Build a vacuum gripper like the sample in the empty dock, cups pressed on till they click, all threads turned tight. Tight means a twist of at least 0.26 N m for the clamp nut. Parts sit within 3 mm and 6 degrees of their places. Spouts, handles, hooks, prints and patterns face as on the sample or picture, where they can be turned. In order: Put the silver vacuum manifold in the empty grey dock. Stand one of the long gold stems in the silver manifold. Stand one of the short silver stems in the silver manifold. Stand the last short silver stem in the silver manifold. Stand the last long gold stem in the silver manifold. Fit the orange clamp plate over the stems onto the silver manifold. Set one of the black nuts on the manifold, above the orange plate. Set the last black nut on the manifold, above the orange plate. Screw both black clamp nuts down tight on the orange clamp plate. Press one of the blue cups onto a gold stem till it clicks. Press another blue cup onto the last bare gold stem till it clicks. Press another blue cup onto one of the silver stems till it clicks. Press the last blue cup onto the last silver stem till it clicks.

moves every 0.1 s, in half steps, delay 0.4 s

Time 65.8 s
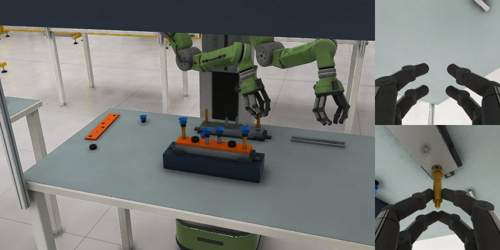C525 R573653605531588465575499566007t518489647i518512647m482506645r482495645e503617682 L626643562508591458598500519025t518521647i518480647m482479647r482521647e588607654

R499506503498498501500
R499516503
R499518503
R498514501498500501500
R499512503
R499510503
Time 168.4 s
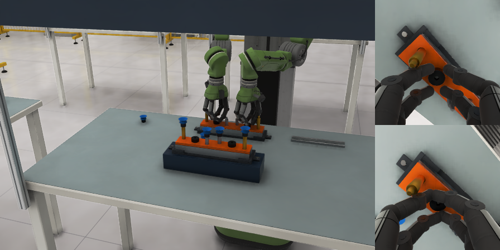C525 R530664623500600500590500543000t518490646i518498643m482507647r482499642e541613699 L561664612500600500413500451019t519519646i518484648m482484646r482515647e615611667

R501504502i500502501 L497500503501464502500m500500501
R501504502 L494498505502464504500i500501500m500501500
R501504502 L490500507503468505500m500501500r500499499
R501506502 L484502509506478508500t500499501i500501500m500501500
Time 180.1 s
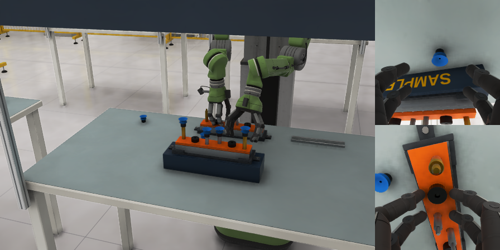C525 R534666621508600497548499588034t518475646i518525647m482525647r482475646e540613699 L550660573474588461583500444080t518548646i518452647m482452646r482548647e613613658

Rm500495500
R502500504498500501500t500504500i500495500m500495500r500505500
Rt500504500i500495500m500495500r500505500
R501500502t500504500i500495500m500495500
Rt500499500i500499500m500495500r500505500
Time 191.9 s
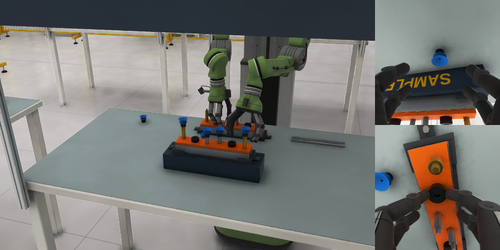C525 R534666621508600496548500588020t519483645i518518646m482538648r482463648e541613699 L550660573474588461583500444080t518548646i518452647m482452646r482548647e613613658

R498496496500534500500
R498496496498534501500
R498496496498532501500
R499496498501526502500
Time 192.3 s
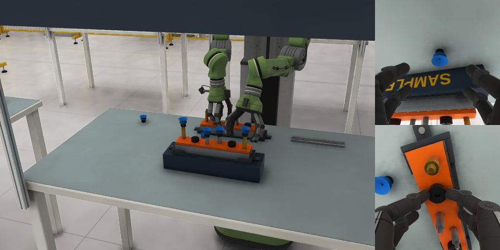C525 R534666620507600495556500583019t518483645i518518646m482539648r482462648e540613700 L550660572474588461583500444080t518548646i518452647m482452646r482548647e613613658

R499496498501518502500
R499496498500514500500
R500496500500512500500
R500496500498512501500
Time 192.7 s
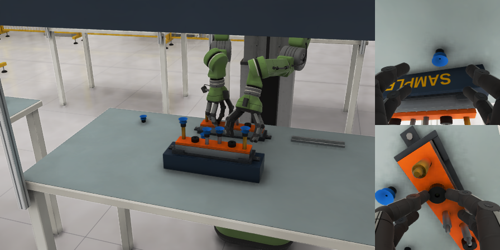C525 R533666620506600493574500567019t517483645i518518646m482539648r482462648e541614700 L550660573474588461583500444080t518548646i518452647m482452646r482548647e613613658

R499496498498514501500
R497496499500524500500
R497496499500530500500
R497496499500526500500
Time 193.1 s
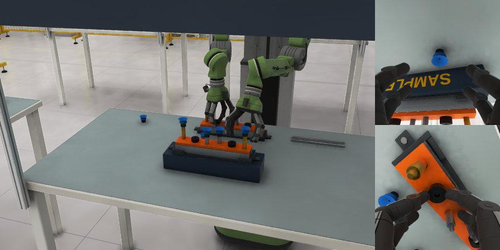C525 R533666619505600493581500559019t517483645i518517646m482539648r482462648e541614700 L550660573474588461583500444080t518548646i518452647m482452646r482548647e613613658

R497496499500518500500
R498498501500514500500
R498498501499514503500
R498498501501514502500m500512497r500490498
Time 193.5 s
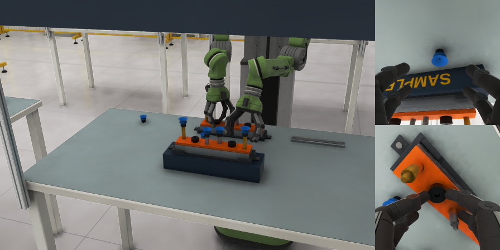C525 R532666619504600492588500547019t517483645i518517646m482539648r482462648e541615700 L550660573474588461583500444080t518548646i518452647m482452646r482548647e613613658

R501498502500498500500r500490499
Rm500511497
Rm500503499
R501498502500502500500m500497501
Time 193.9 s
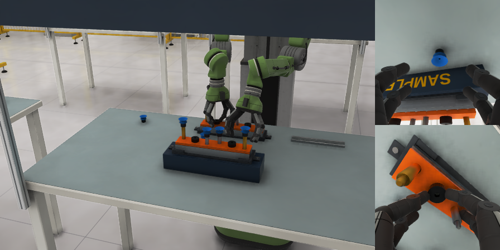C525 R532666619503600491593500538019t516483645i518518646m482541648r482462648e541615700 L550660573474588461583500444080t518548646i518452647m482452646r482548647e613613658

hold
Rt501507496i500478489m500496501
Rt500481500i500510500
Rt500482499i500509499
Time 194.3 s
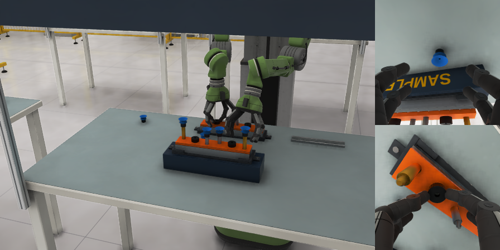C525 R532666619504600492592500540019t516483645i518518646m482553645r482453647e541615700 L550660573474588461583500444080t518548646i518452647m482452646r482548647e613613658

Rt500481499i500510499
Rt500495500i500512500
Rt501503501i500508501
Rt501506502i500504501
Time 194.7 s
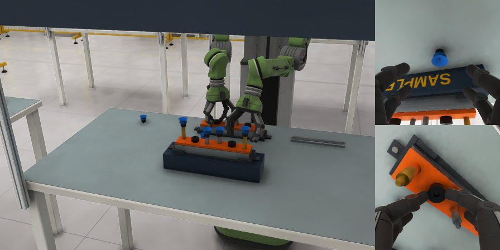C525 R532666619504600492592500539023t517479645i518518645m482548646r482453647e541615700 L550660573474588461583500444080t518548646i518452647m482452646r482548647e613613658

R502500504t501505502
Rt501502501i500499501
hold
hold
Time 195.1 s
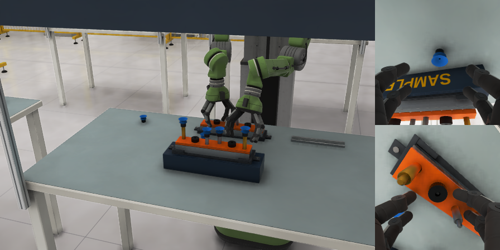C525 R532666619504600492592500539051t517464645i518531645m482548646r482453647e541615700 L550661572474588461583500444080t518548646i518452647m482452646r482548647e613613658

hold
Rt500497500i500504500m500494500r500505500 Lt500499500i500501500m500501500r500499500
R501496502t500488500i500512500m500495500r500504500 Lt500493500i500506500m500506500r500494500
Rt500484500i500516500m500501500r500499500 Lt500487500i500512500m500512500r500488500
R501496502 Li500512500m500512500r500488500
R501494502 Lt500489500i500512500m500512500r500488500
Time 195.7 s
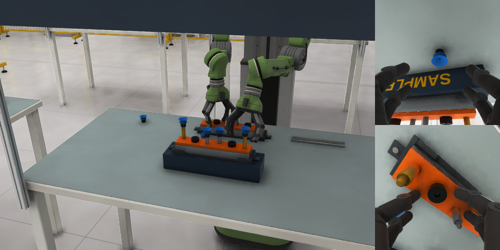C525 R532666619504600492592500539047t518469646i518531647m482548646r482453647e541615700 L550660572474588461583500444080t518548646i518452647m482452646r482548647e613613658

R501488502 Lt500490500i500511500m500511500r500488500
R501478502 Lt500492499i500512498m500512498r500488498
R499458503 Lt500499500i500501500m500501500r500499500
R495438504500502500500 Lt500499500i500501500m500501500r500499500
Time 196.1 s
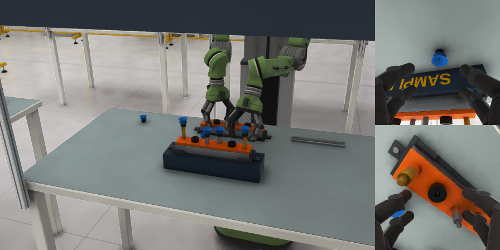C525 R532666619504600492592500539075t518454646i518545647m482546646r482454647e541615700 L550660573474588461583500444059t518537647i518462647m482462647r482539647e613613658

R477434513497512499500 Lt500488497i500516496m500516496r500484496
R455444523495520498500 Lt500499500i500502500m500501500r500499500
R432464534492530497500 Lt500493499i500510498m500510498r500490498
R416482543490538498500 Lt500506502i500492502m500492502r500508502
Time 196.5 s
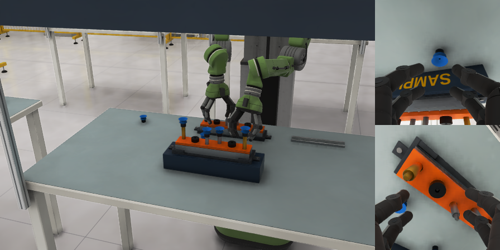C525 R532661619504600492592500539079t518452646i518547647m482548646r482453647e541614699 L550660572474588461583500444038t518528646i518473646m482473646r482527646e613613658

R411496545490542498500
R411502545491542500500
R411506545489542501500 Lm500497501r500503501
R411508545490542502500
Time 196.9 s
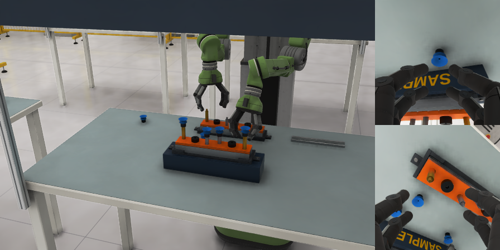C525 R523649623504599487597500525079t518452646i518548647m482548646r482453647e539612702 L550660572474588461583500444028t518523645i518479645m482479645r482521645e613613658

R411508545491542504500
R411508545489542505500
R413510545489540505500
R413510545489542505500
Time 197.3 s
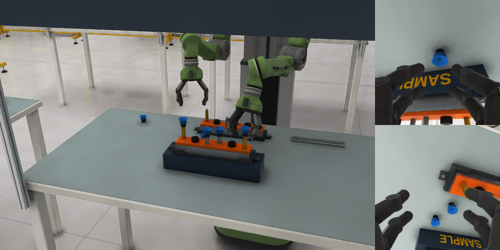C525 R503649632500598478600499495079t518452646i518548647m482548646r482453647e538615710 L550660573474588461583500444038t518527647i518473646m482473646r482527646e613613658

R412512543490542507500
R414516542491542509500
R417516540493540508500
R421516539493538508500
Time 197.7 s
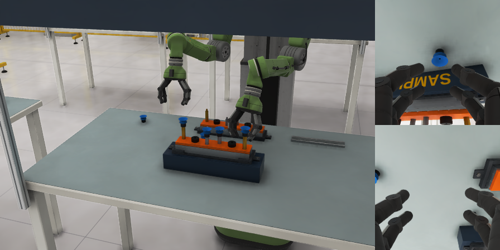C525 R483652642490596472593499465079t518452646i518548647m482548646r482453647e537617714 L550660573474588461583500444038t518527647i518473646m482473647r482527647e613613658

R435520530494530507500
R452520520496522506500
R471516509498512505500
R487514501
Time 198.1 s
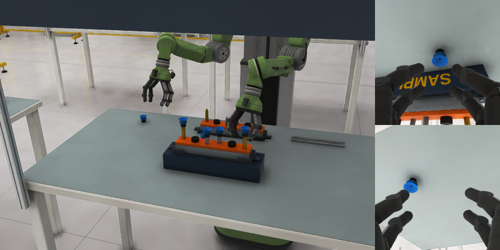C525 R464655650478593470578499438079t518452646i518548647m482548646r482453647e536619715 L550660573474588461583500444038t518527647i518473646m482473647r482527647e613613658

R499508498501502502500
hold
hold
hold
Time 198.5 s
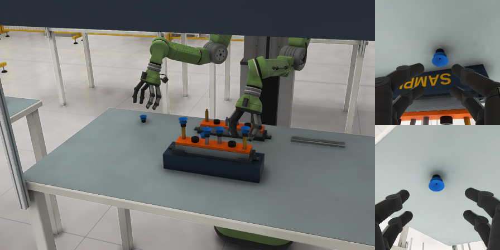C525 R452659655469591472567499425079t518452646i518548647m482548646r482453647e534619715 L550660573474588461583500444038t518527647i518473646m482473647r482527647e613613658

hold
hold
L503498503
hold
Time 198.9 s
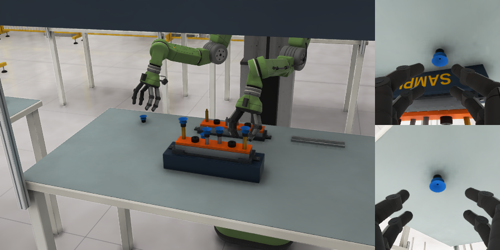C525 R451660655469591472566500425079t518452646i518548647m482548646r482453647e534620714 L550660573474588461583500444038t518527647i518473646m482473647r482527647e613613658

hold
L503498501
hold
R501500502t500504500i500497500m500497500r500502500e497514497 L502500499e497512495
R497512497t500510500i500492500m500491500r500508500 L501512493
R494526492t500513500i500488500m500487500r500511500 L499526487
R487540486t500512500i500488500m500487500r500512500 L493540481
R484550485t500511500i500488500m500488500r500512500 L490550478
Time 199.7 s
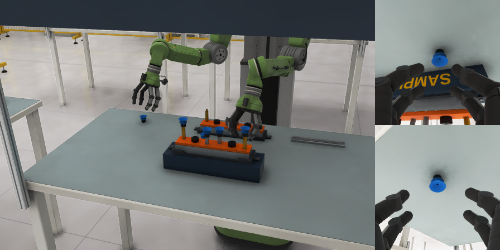C525 R451660655469591472566500425079t518452646i518548647m482548646r482453647e534620714 L550660573474588461583500444038t518527647i518473646m482473647r482527647e613613658

R488540488t500501500i500498500m500499500r500502500 L492540482
R493524494t500509498i500486497m500486497r500514497 L495526489
R499510498t500502500i500498500m500498500r500503500
Rt500503500i500496500m500496500r500504500 L501500502
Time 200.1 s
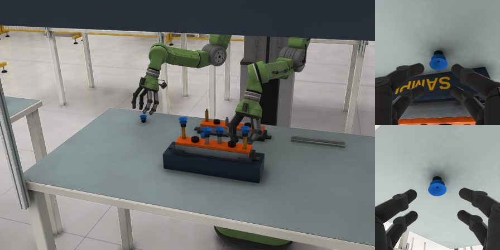C525 R450666653469591473566500425056t518465646i518537647m482536646r482462647e532622713 L549666570474588461583500444038t518527647i518473646m482473647r482527647e612614656

Rt500511498i500485496m500485497r500516496
Rt500500501i500499501m500500501r500501500
Rt500507499i500490498m500490498r500511498 Lt500497500i500502500m500503500r500497500
Rt500497501i500505502m500502502r500499502 Lt500495500i500504500m500505500r500495500
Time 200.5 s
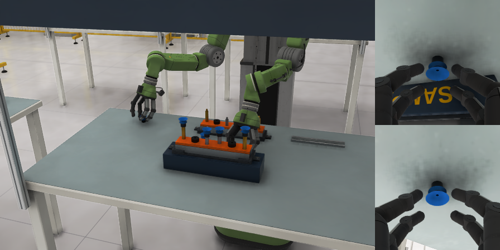C525 R447673651469591473566500425037t518473646i518526645m482526645r482473646e531622712 L547672567474588461583500444038t518527647i518473646m482473647r482527647e610612653

Rm500498501r500502501 Lt500495500i500504500m500505500r500495500
Rm500499502r500502502 Lt500495500i500504500m500505500r500495500
Rm500497501 Lt500495500i500504500m500505500r500495500
Rm500496500r500504500 Lt500495500i500504500m500505500r500495500
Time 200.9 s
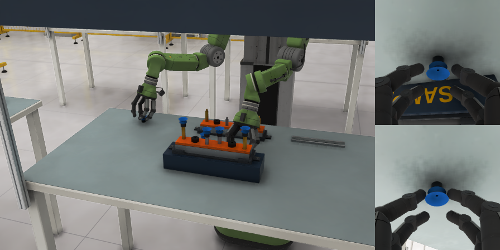C525 R447673651469591472566500425029t518477646i518522646m482521645r482479645e531622712 L547672567474588461583500444037t518527647i518473646m482473647r482527647e610612653

Rm500495500r500506500 Lt500499500i500499500m500505500r500495500
Rm500495500r500506500 Lm500505500r500495500
Rm500495500r500505500 Lm500505500r500495500
Rm500495500r500506500 Lm500505500r500495500
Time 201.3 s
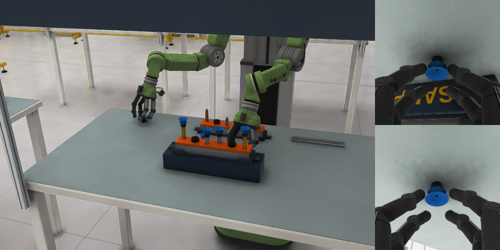C525 R447673651469591472566500425034t518475646i518525646m482518647r482482647e531622712 L547672567474588461583500444026t518520647i518478646m482479647r482521647e610612653

Rm500495500r500506500 Lm500505500r500494500
Rm500495500r500506500 Lm500505500r500494500
Rm500494500 Lm500505500r500494500
Rt500506499i500491498m500491496r500510496 Lm500506500r500494500
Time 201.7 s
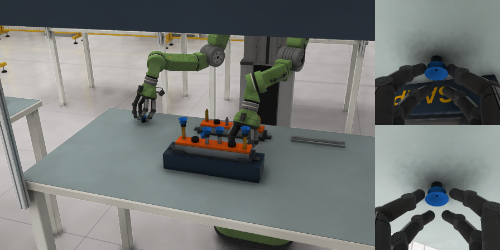C525 R447673651469591472566500425034t518475646i518525647m482513647r482488647e531622712 L547672567474588461583500444027t518519647i518476647m482485647r482515647e610612653

Rt500519493i500472489m500474484r500526483 Lt500498499i500501500m500502499r500498499
Rt500503500i500496500m500497499r500502499 Lt500485494i500520493m500518490r500482490
Rt500504499i500495499m500491496r500510496 Lt500474488i500536483m500533478r500467477
Rt500516494i500478491m500474486r500526485 Lt500468482i500545473m500541467r500459467
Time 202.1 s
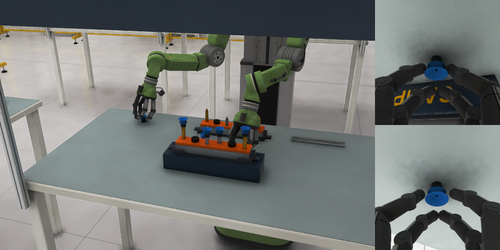C525 R447673651469591472566500425034t518475646i518525647m482508647r482494647e531622712 L547672567474588461583500444027t518519647i518476646m482491647r482508647e610612653

Rt500528486i500461478m500460470r500540469 Lm500540468
Rt500530484i500459474m500458466r500543465 Lm500539469
R503494501t500530484i500459474m500458466
R503482501i500459475 L503492501
